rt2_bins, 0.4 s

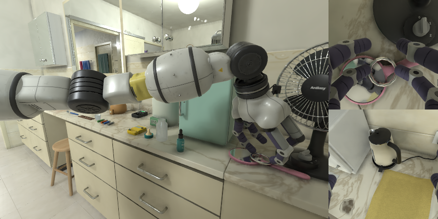R 385 -660 396, 80 -22 -55, -36 -92 -15, 202, tips 29 -117 235, 29 116 235, -29 116 235, -29 -116 235. L 1133 245 41, 49 12 -87, 24 -97 0, 46, tips 29 36 234, 29 -35 233, -29 -38 234, -29 37 233. Camera 691 -161 293, 17 96 -22, 98 -17 -1

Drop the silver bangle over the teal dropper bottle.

0 128 128 128 128 128 128 0 128 128 128 128 128 128 128 128 128 128 128 128 128 128 129 128 128 128 205 128 127 127 128 130 128 128 130 128 128 125 128
